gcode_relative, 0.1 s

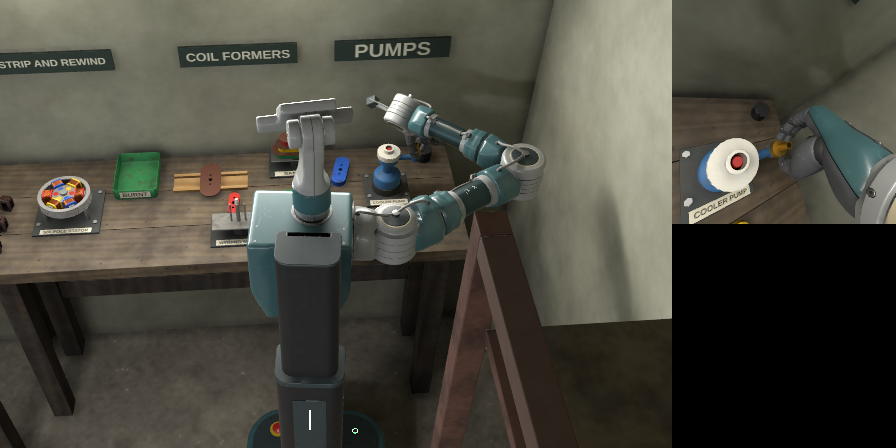R 543 -251 136, -1 -1 -100, 80 -59 0, 18, tips 4 31 122, 23 64 125, 9 63 125, -10 43 55, -22 42 51. Base. Camera -1061 -71 1545, 69 1 -73, 2 -100 1

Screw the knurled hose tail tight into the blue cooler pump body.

G91 G1 X-0.3 Y-0.7 Z-0.1 A0.3 B0.1 C9.1 S29.4
M100 (thumb) 4.8 -7.1 1.5
M100 (index) 0.1 6.4 0.4
M100 (middle) -0.7 6.4 0.8
M100 (ring) 0.1 -1.3 2.3
M100 (little) -0.4 0.0 2.0
